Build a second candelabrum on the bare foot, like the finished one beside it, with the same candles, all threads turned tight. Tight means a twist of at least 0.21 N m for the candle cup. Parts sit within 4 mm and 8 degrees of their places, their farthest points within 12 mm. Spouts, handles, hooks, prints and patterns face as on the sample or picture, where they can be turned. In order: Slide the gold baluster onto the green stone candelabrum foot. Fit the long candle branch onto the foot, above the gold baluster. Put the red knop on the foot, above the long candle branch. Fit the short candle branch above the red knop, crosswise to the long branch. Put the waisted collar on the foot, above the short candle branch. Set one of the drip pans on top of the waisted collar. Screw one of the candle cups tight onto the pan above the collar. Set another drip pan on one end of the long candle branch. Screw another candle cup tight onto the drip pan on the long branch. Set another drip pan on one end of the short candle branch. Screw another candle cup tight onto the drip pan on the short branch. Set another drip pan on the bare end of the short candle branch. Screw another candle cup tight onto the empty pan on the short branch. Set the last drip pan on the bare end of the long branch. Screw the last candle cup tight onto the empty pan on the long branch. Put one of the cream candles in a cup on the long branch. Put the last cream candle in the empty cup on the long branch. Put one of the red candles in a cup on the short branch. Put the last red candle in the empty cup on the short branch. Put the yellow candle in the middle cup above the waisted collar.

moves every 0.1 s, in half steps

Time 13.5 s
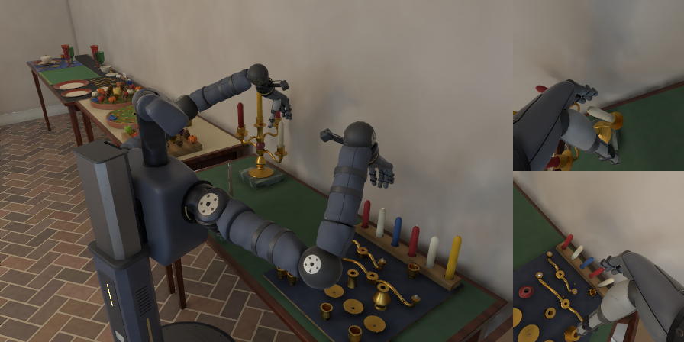C526 R572640496500600500565500576096t515488623i521606624m504606625r487607622l472604602e532650429 L519634623500600500435500424096t515512623i521394624m504394625r487393622l472396602e431620622

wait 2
Ri501500500r500489501l500498501
Ri502500500m501500500r500458494l502476507
Rm502500500r502436467l506446496
Rm502500500r503448447l507438468
Ri501500500r502475456l504461454
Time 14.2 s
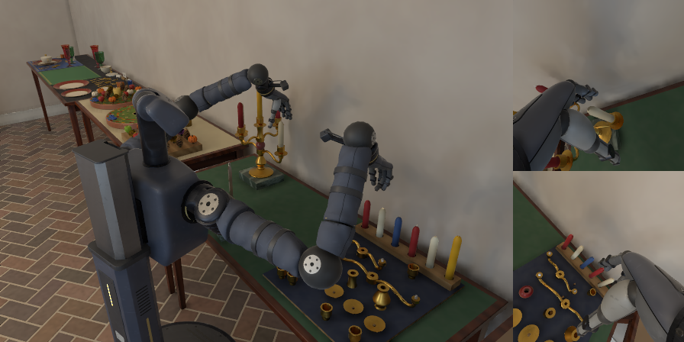C526 R572640496500600500565500576096t515488623i523606624m506606625r489543592l477551599e532650429 L519634623500600500435500424096t515512623i521394624m504394625r487393622l472396602e431620622

Rl502488462
hold
Rr500501495l501500494
R500496500l500500498 L500496500
R500490500e500490500 L500490500e500490500
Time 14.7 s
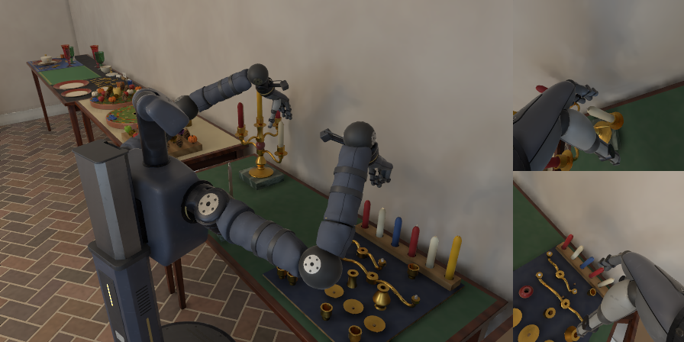C526 R572640496500600500565500576096t515488623i524605624m506606625r490540568l479539560e532650430 L519634623500600500435500424096t515512623i521394624m504394625r487393622l472396602e431619622

R500480500e499480498 L500480500e500480500
R497470500e499470498 L497470500e498470501
R497462500e500464500 L497462500e500464500
R500454500e503458503 L500454500e502458499
R500446500e504452505 L500448500e502452496
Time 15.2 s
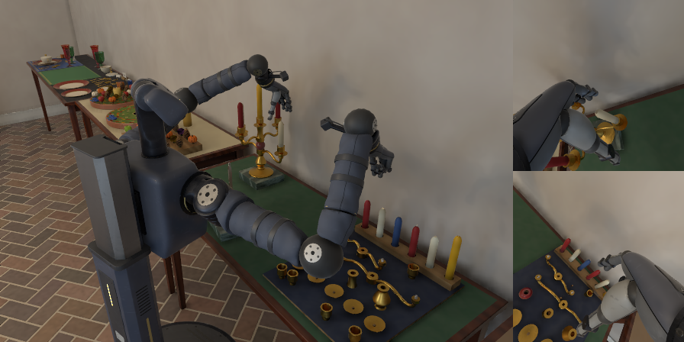C526 R572631496500600500565500576096t515488623i524605624m506606625r490540567l478539560e532641430 L519625623500600500435500424096t515512623i521394624m504394625r487393622l472396602e431611622

R500450500e503454503 L500452500e500454497
R500460500e501460502 L500458500e500460500
R500460500e499460498 L500460500e501460502
R500456500e500456500 L500456500e500456500
R498458501e499456498 L498458501e498456501
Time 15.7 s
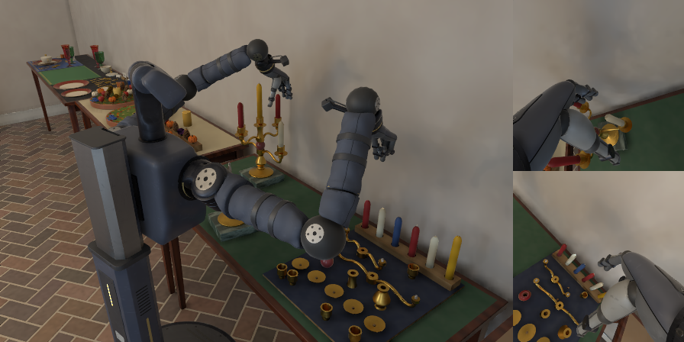C526 R572619496500600500565500576096t515488623i524605624m506606625r490540567l478539560e532629430 L519613623500600500435500424096t515512623i521394624m504394625r487393622l472396602e432599621

R498458501e499456498 L498458501e498458501
R500456500e500458500 L500458500e500458500
R500454500e501458502 L500456500e502456499
R500458500e500458500 L500458500e500458500
R500460500e499458498 L499458498e500458500
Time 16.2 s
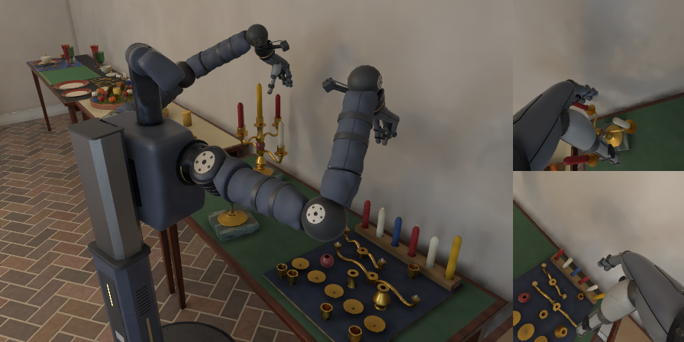C526 R572607496500600500565500576096t515488623i524605624m506606625r490540567l478539560e532617430 L519601623500600500435500424096t515512623i521394624m504394625r487393622l472396602e432587621

R500460500e499460498 L499460498e498460501
R498458501e500460500 L498460501e498460501
R497458500e500460500 L498460501e500460500
R500460500e500460500 L500460500e500460500
R500458500e500458500 L500458500e500458500
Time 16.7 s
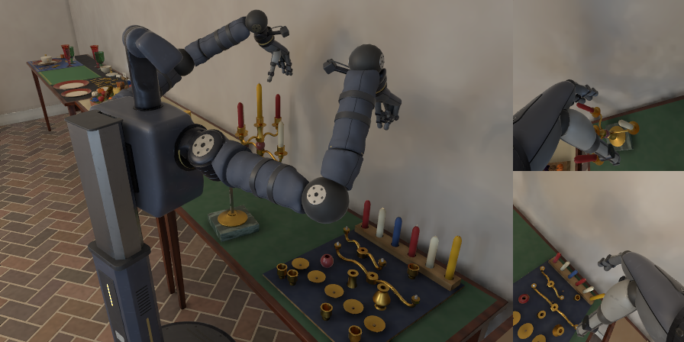C526 R572596496500600500565500576096t515488623i524605624m506606625r490540567l478539560e532606430 L519590623500600500435500424096t515512623i521394624m504394625r487393622l472396602e431576621

R500458500e500458500 L500458500e500458500
R500460500e499460498 L500460500e500460500
R500460500e499460498 L500460500e500460500
R497460500e499460498 L500460500e500460500
R497464500e499462498 L500464500e498462501
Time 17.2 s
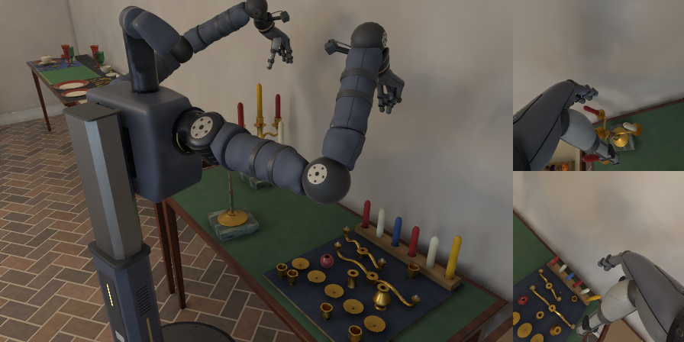C526 R572585496500600500565500576096t515488623i524605624m506606625r490540567l478539560e532595430 L519579623500600500435500424096t515512623i521394624m504394625r487393622l472396602e432565621

R500472500e496466495 L500472500e498466504
R500482500e496476495 L498480501e498476504
R500490500
hold
hold
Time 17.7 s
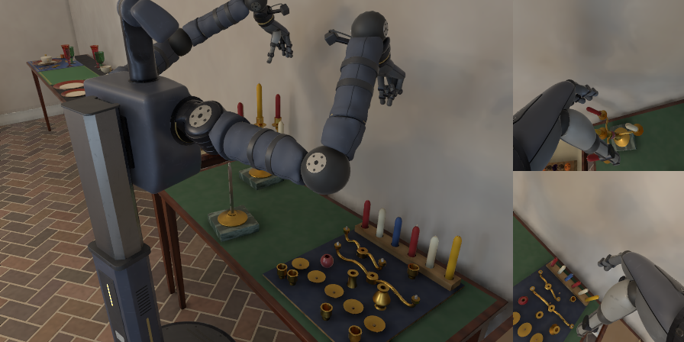C526 R572581496500600500565500576096t515488623i524605624m506606625r490540567l478539560e532590429 L519575623500600500435500424096t515512623i521394624m504394625r487393622l472396602e431560622

hold
hold
R500510497500502500500t500502501i500496501m500498500 L488500502
R500524494503506500500t500510501i500492501m500489500 L475504505500498500500
R504544489504514499500t500511501m500488500 L455510512
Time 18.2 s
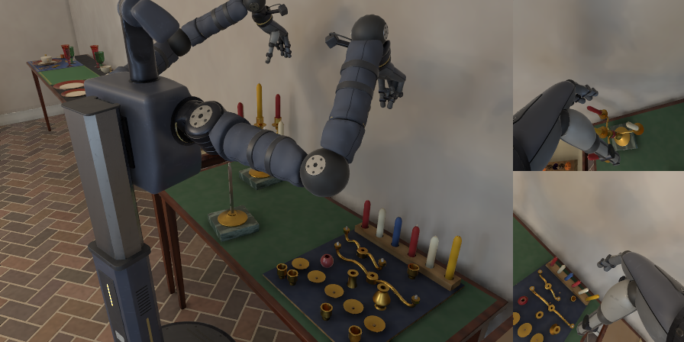C526 R572583495500600501567500575096t515491624i524601625m506603625r490540567l478539560e530592428 L517575623500600500435500424096t515512623i521394624m504394625r487393622l472396602e429560623

R506564482506520498500t500507501i500495500m500490500e464548473 L435514516497496500500
R506588476509526498500t500504500i500495500e449564465 L414520523497494500500
R509606474512530498500t500505501i500497501r500500499e437580467 L402524523497494500500
R511620470512534498500t500516501i500493501m500494500r500500497l501500498 L394526524498492501500
R511622472513536497500t500503500i500498500m500498500r500500499l501500500 L396522523498492501500e404510535
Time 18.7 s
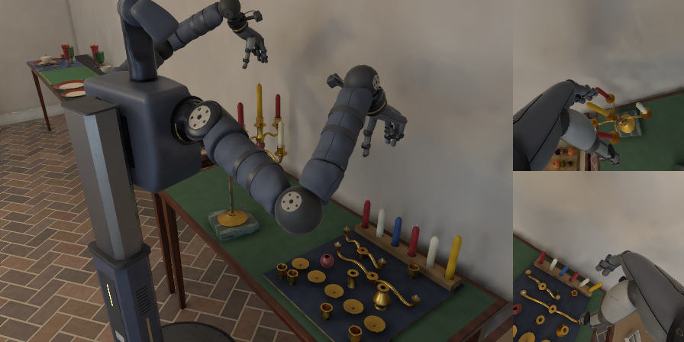C526 R575608489502600509583493555074t515504625i524593626m506592625r490540566l479539559e516609420 L494581628501600499440500420096t515512623i521394624m504394625r487393622l472396602e410566635

R512626471510536499500t500510500i500494500m500494500r500500498l500500498 L396526523498492501500e396504526
R514622473508534501500t500492499i500502499m500503500r500500501l500500501 L395526521497490500500e396512520
R515622477509534508500e450562506 L395526519496490501500e401520513
R517624480509536516500e466558513 L395526519497490503500
R519626476507538515500i500502500e468546512 L396526517500488503500
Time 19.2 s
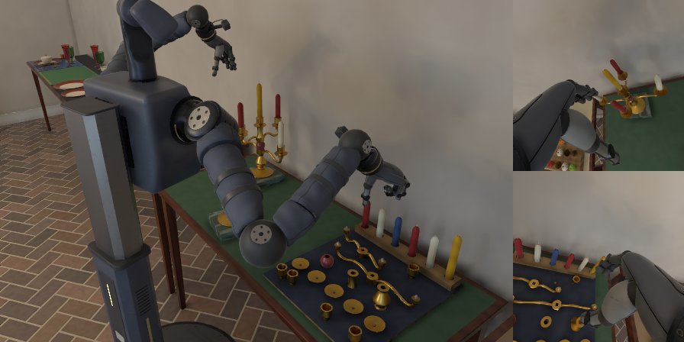C526 R579642483501599517597495524076t515502625i524592625m506592625r490540566l479539559e500625418 L465588633501600497447498415096t515512623i521394624m504394625r487393622l472396602e382571640

R514624467508540509500e460540508 L398526516498486501500
R507622462510538505500e449546512 L395528513497486503500
R505620459511536501500e443554520 L393528513498486504500
R503618458517530499500e437556525 L394526514500484503500
R502614459521524497500e438552526 L397526514497484503500
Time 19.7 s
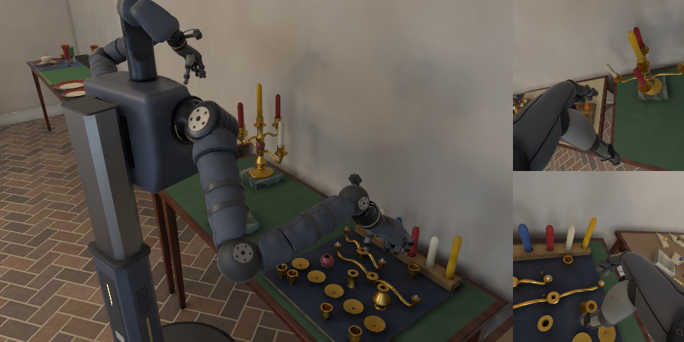C526 R582675474503596528600500491078t515501624i524593626m506593625r490540566l479539560e486638422 L437596637500600496459497409096t515512623i521394624m504394625r487393622l472396602e354578635

R499598464521516497500 L398528513497482503500
R496578474517510496500 L395528513497482505500
R497552484510506497500 L395528513497480505500
R499532493504504499500 L397528514495478504500
L397528514495478504500
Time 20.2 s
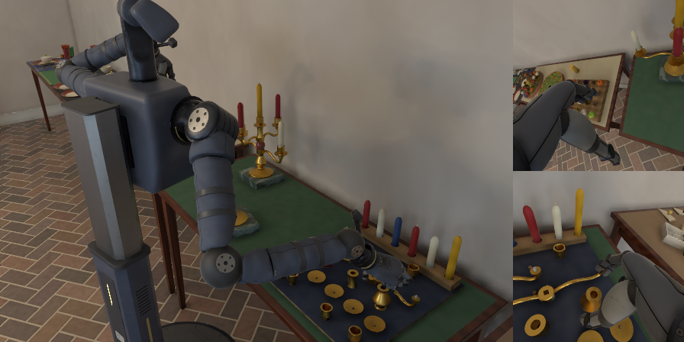C526 R581694468507591540598500482078t515501624i524593626m506593625r490540566l479539560e478645426 L409604640499600493476493403096t515512623i521394624m504394625r487393622l472396602e329585619

R502502499 L395528513497478503500
L396530510500480503500
L394530509500480503500
L395530506501480502500
L396532504503480500500e452522388
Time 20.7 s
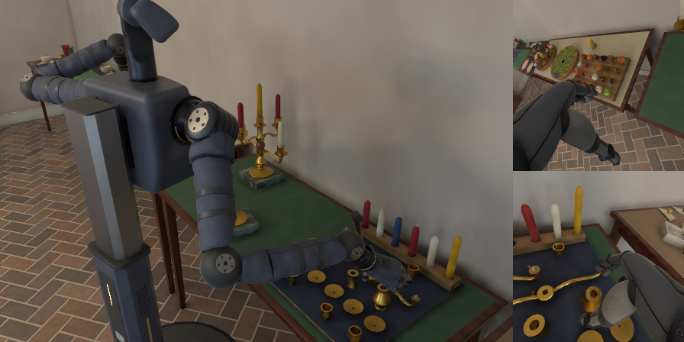C526 R582694468508591540598500481078t515501624i524593626m506593625r490540566l479539560e478645426 L380612642499600491496491400096t515512623i521394624m504394625r487393622l472396602e310590591

L398534503506482500500e461526386
L398534500506482500500e471522386
L397534499506482500500e482528392
L399532499507484499500e492538401
L412530499507486499500e501538421
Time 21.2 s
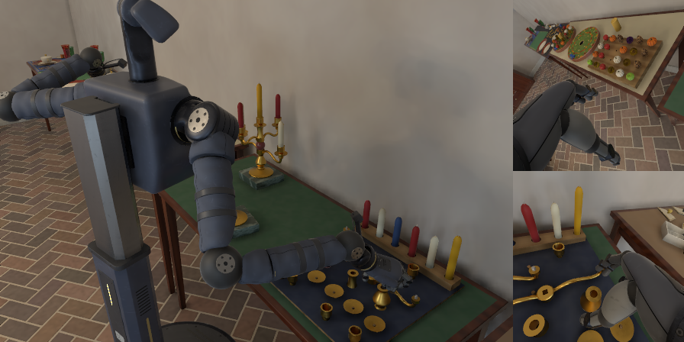C526 R582695468508591540598500481078t515501624i524593626m506593625r490540566l479539560e478646426 L352621642500600496512496401096t515512623i521394624m504394625r487393622l472396602e304598562

L428524498506488500500e502526435
L449518499504492502500
L470512499504496502500
L487504500503498500500
hold
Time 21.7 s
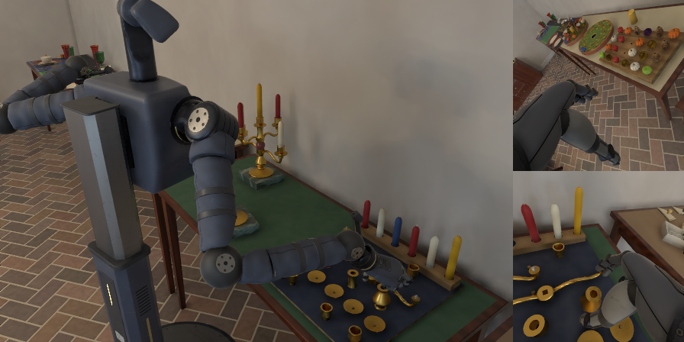C526 R582694468508591540598500481078t515501624i524593626m506593625r490540566l479539560e478645426 L340626641500600500519500402096t515512623i521394624m504394625r487393622l472396602e305602551

hold
hold
R501510502t500505500i500496500m500495500
R503520500
R502530499i500496500m500495500
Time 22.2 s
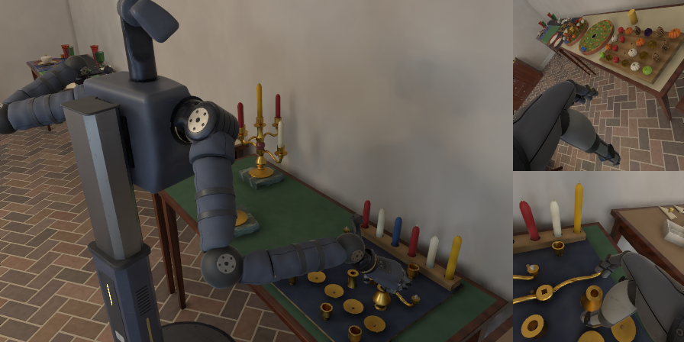C526 R582697468508591540598500481070t515505624i524590625m506589625r490540566l479539560e478646427 L340625641500600500519500402096t515512623i521394624m504394625r487393622l472396602e305602551

R502536499t500504500i500496500m500495500
R502538499t500504500i500496500m500495500
R501538502t500504500i500496500m500495500
R501536502t500504500i500495500m500495500
R500532500t500504500i500495500m500495500
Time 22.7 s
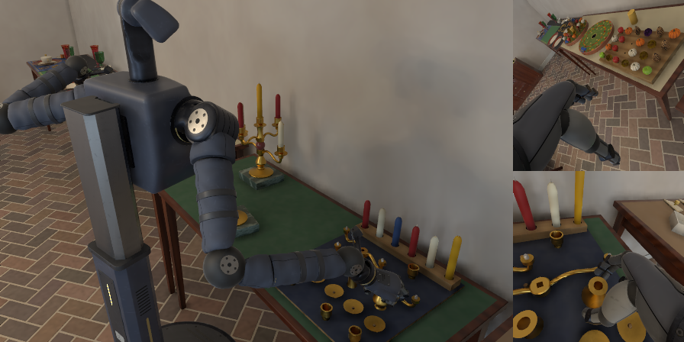C526 R582707468508591540598500481058t515510624i523584625m506582625r490540566l479539560e479649430 L340625641500600500519500402096t515512623i521394624m504394625r487393622l472396602e305602551

R500526500t500504500i500495500m500495500
R500520500t500504500i500495500m500495500
R500514500t500504500i500495500m500495500
R500510500t500504500i500495500m500495500
Rt500504500i500495500m500495500
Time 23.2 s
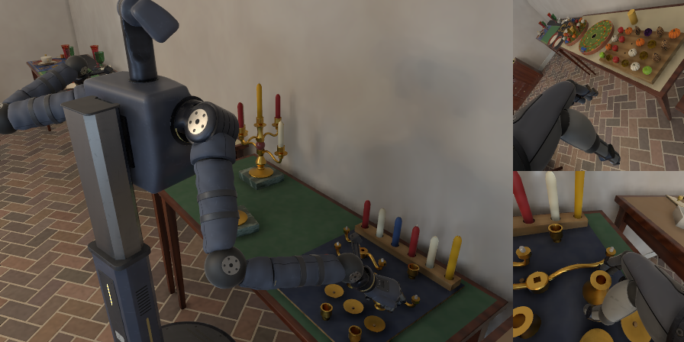C526 R582712468508591540598500481045t515516624i523576626m506574625r490540566l479539560e479650431 L340625641500600500519500402096t515512623i521394624m504394625r487393622l472396602e305602551

Rt500504500i500495500m500495500
Rt500504500i500495500m500495500
Rt500499500i500495500m501500500
Rt500504499i500498499m500498499
Rt500512498i500496499m500495498r500500498l500500498
R500498500t501515498m500494498r500500497l501500497
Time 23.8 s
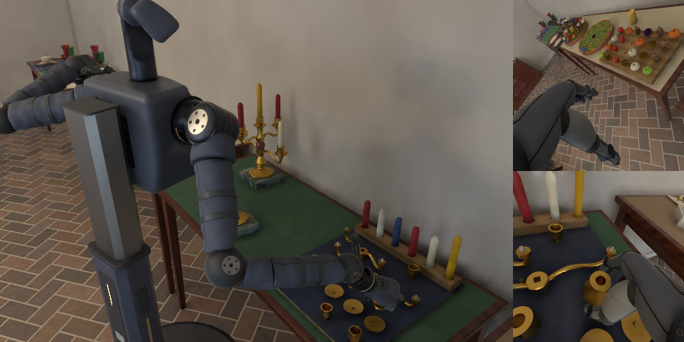C526 R582712468508591540598500481040t515517624i524572625m506571625r490540566l479539559e479650432 L340625641500600500519500402096t515512623i521394624m504394625r487393622l472396602e305602551

R500488500i499495499
R498476501500498500500i499494499m500493498r500500497l501501497
R496460511500492500500i499493499r500500497
R492442528500486503500l500500498
R485428550498476504500t502514498m500492498r500500497l500500498
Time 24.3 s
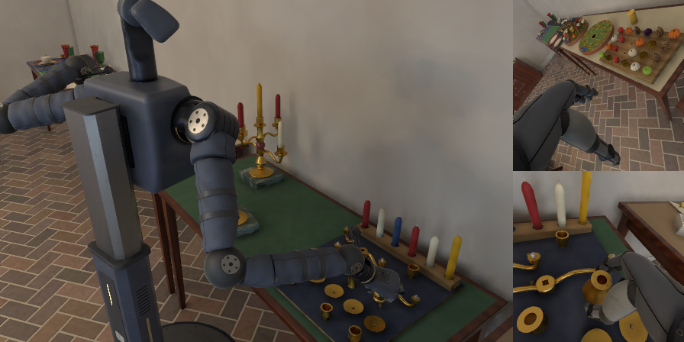C526 R581704471505592540599501487038t515518624i524572625m506571625r490540561l479540555e480647428 L340625641500600500519500402096t515512623i521394624m504394625r487393622l472396602e305602551

R476422570498466507500t502516497i499492498m500491497l500500498
R469424584499460508500t502518497i499491498m500490497r500501497l500501498
R467426591499458508500l500501498
R465430595502458509500r500501498
R462432598505456509500r500501498e563462491
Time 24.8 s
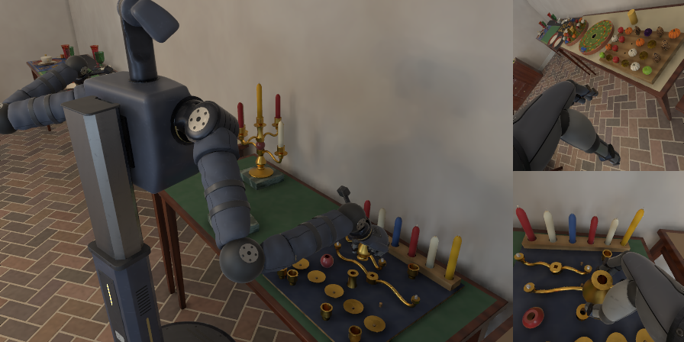C526 R572684493485592537597507522037t515519624i524571625m506571625r490541557l478541552e491637422 L340625641500600500519500402096t515512623i521394624m504394625r487393622l472396602e305602551

R458436599505456509500e566466497
R455438599506458508500e567470508
R454440597508458509500r499502499l500501499
R450440595509458511500
R443438590509460511500
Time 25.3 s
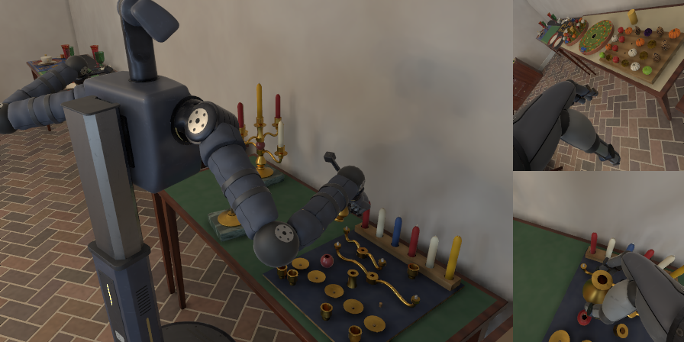C526 R558668519463588531580513558037t515519624i524571625m506571625r490543556l478542551e509629425 L340625641500600500519500402096t515512623i521394624m504394625r487393622l472396602e305602551

R439436586511460509500
R434436583512462508500
R430438581511464507500
R426442574508466506500
R427448565508470506500
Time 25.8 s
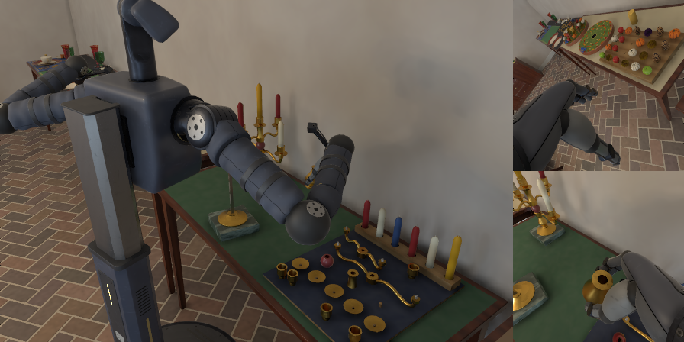C526 R539651540448582522554512583037t515519624i524571625m506571625r489543556l478542551e526621433 L340625641500600500519500402096t515512623i521394624m504394625r487393622l472396602e305602551

R429456558508474503500
R430464554506478500500
R428470551504480499500
R421472552505480496500
R408476555503480495500t503517496
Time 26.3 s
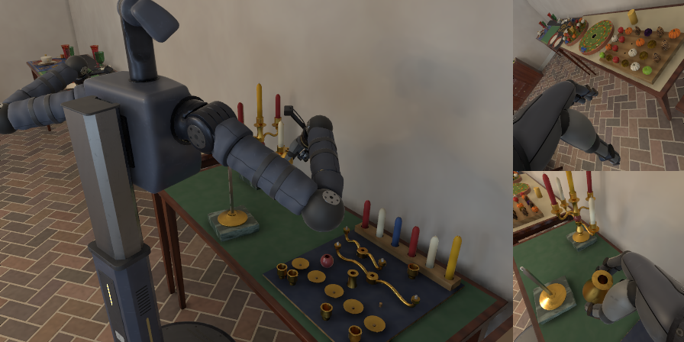C526 R518642553444582513535508593037t515519624i524571625m506571625r489543556l478542551e535624447 L340625641500600500519500402096t515512623i521394624m504394625r487393622l472396602e305602551

R399480557503480492500
R393486560502480487500
R389492558503482485500
R391496554503484485500e494552626
R397500548504486486500
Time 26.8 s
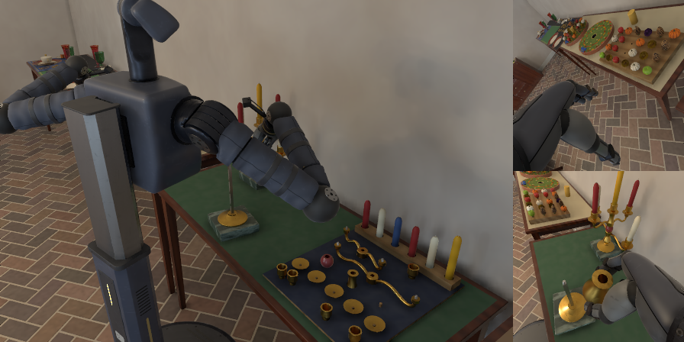C526 R490640568452588506518504598037t517520624i524571625m506570625r489543556l478542551e537638477 L340625641500600500519500402096t515512623i521394624m504394625r487393622l472396602e305602551

R413506540504488486500
R432512531504490489500
R457512518502494493500
R478512508t500516497
R491506502502498499500
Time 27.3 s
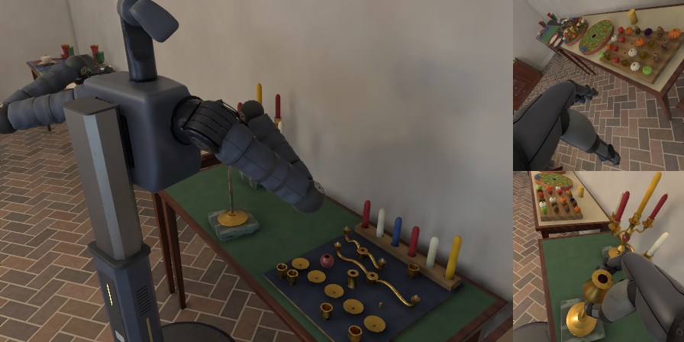C526 R474643575460591504511500599037t517520624i524571625m506570625r489543556l478542551e532644494 L340625642500600500519500402096t515512623i521394624m504394625r487393622l472396602e305602551

hold
hold
hold
R500506500503502497500
R499512498506504495500
